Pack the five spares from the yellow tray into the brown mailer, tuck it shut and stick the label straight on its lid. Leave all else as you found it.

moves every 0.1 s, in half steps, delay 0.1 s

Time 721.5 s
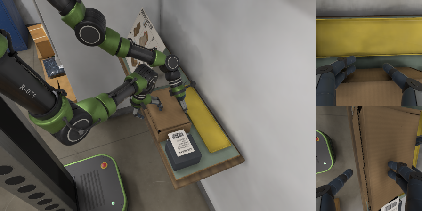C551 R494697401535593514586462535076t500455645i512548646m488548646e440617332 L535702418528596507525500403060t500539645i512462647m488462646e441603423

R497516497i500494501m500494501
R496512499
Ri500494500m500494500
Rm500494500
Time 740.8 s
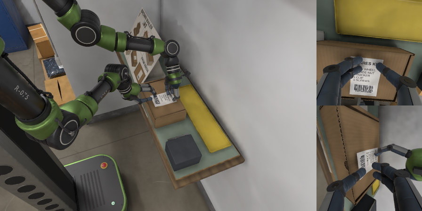C551 R495686418576558529553418523013t500484646i512514646m488515646e432618328 L521694426501600500537500407029t500524646i512477646m488477646e436606427

R554488510496502522500 Li500496502
R566500513495504524500
R564514512494504521500
R553524512496502516500
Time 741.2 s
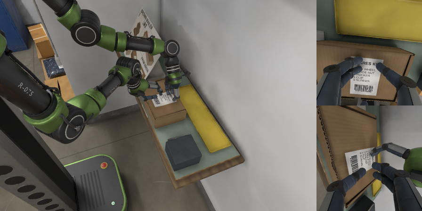C551 R503685420569567527562426525013t500484646i512514646m488515646e436617333 L521693426500600500537500407030t500524646i512477647m488477646e436606427

R538532508
R524536505
R506532500 Lt500504501
R493524497
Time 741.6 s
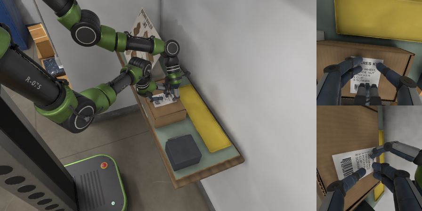C551 R509690421566571526566429525013t500484646i512514646m488515646e442615339 L521693426500600500537500407030t500524646i512478647m488477646e435606427

R478514491
R466508487 Li500495502
R460504482
R458500482t500497501
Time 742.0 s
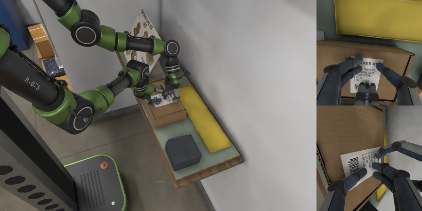C551 R506693420566571526566429525010t500487645i512514646m488515646e441615339 L521693426501600500537500407030t500524646i512478647m488477646e435606427

R458490482t500496501
R462478483
R468470488t500496501 Lt500505500
R478468491t500499500 Li500494501
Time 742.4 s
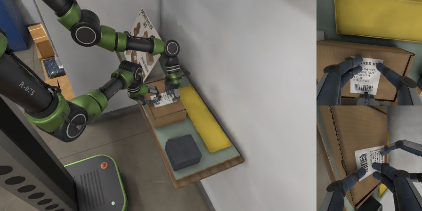C551 R499691417566571526566429525013t500484646i512514646m488515646e437617334 L521693426500600500537500407030t500524646i512477647m488477646e435606427

R487478495t500501500
Lt500501500i500497501
Lt500494499i500504499m500504499
Lt500486496i500510497m500510497
